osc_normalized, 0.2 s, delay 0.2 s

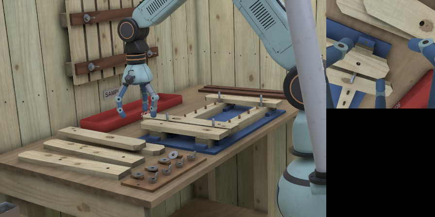R 476 -9 105, -2 1 -100, 96 -26 -2, 92, tips 0 -54 147, 47 27 147, -47 27 147. Base. Camera -271 1234 467, 46 -86 -24, -89 -46 -6

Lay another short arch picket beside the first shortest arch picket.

[0.149, 0.072, 0.002, 0.003, -0.007, 0.524, -0.30, 0.000, 0.000, 0.000, 0.000, 0.000, 0.000, 0.000, 0.000, 0.000, 0.000, 0.000, 0.000]
